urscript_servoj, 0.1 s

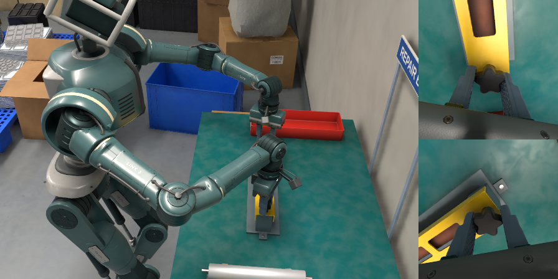R joints 66 29 -66 80 -114 98 68, 536 -164 902, 1 -1 -100, -39 -92 0, 33. L joints 72 29 -76 78 -106 92 -64, 539 159 903, 0 0 -100, -94 35 0, 34. Torso joints 411. Base. Camera 450 -1126 1827, -7 81 -59, 100 8 0
servoj([1.1505, 0.4981, -1.1444, 1.3895, -1.9820, 1.7025, 1.1850]) # right
rq_move(178) # right
servoj([1.2650, 0.5109, -1.3226, 1.3669, -1.8550, 1.6080, -1.1147]) # left
rq_move(177) # left
set_torso([0.411])
set_base([0.000, 0.000, 0.0000])

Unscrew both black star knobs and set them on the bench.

servoj([1.1854, 0.5048, -1.1943, 1.3799, -1.9326, 1.6887, 0.7111]) # right
rq_move(255) # right
servoj([1.2335, 0.4941, -1.2675, 1.3567, -1.8931, 1.6406, -0.6570]) # left
rq_move(252) # left
set_base([0.000, 0.000, -0.0004])
